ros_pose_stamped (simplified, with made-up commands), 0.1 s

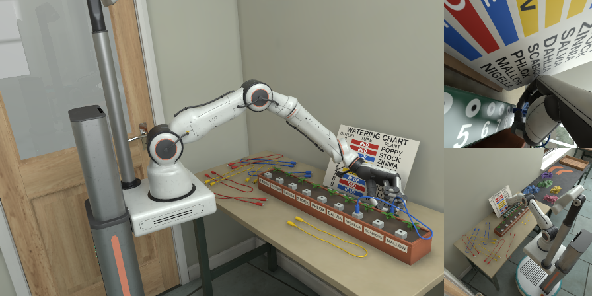R 755 -342 845, -29 -67 -68, 92 -40 1, 0, tips 23 56 154, 25 84 157, 9 64 90, -14 61 80, -32 60 72. Base. Camera -225 -1194 1558, 36 87 -33, 91 -41 -10
pose: {position: {x: 0.7555, y: -0.3419, z: 0.8452}, orientation: {x: 0.768, y: 0.500, z: -0.333, w: 0.221}}
gripper: {position: 0.0000}
thumb: {thumb_x: 0.0227, thumb_y: 0.0560, thumb_z: 0.1538}
index: {index_x: 0.0253, index_y: 0.0835, index_z: 0.1570}
middle: {middle_x: 0.0092, middle_y: 0.0638, middle_z: 0.0895}
ring: {ring_x: -0.0144, ring_y: 0.0609, ring_z: 0.0796}
little: {little_x: -0.0317, little_y: 0.0596, little_z: 0.0723}
base: {forward: 0.0000, left: 0.0000, turn_left: 0.000}

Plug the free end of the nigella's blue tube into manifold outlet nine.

pose: {position: {x: 0.7546, y: -0.3407, z: 0.8426}, orientation: {x: 0.767, y: 0.502, z: -0.335, w: 0.217}}
thumb: {thumb_x: 0.0238, thumb_y: 0.0630, thumb_z: 0.1504}
index: {index_x: 0.0268, index_y: 0.0760, index_z: 0.1535}
middle: {middle_x: 0.0092, middle_y: 0.0638, middle_z: 0.0896}
ring: {ring_x: -0.0151, ring_y: 0.0617, ring_z: 0.0786}
little: {little_x: -0.0312, little_y: 0.0598, little_z: 0.0724}
base: {forward: 0.0001, left: -0.0001, turn_left: 0.000}
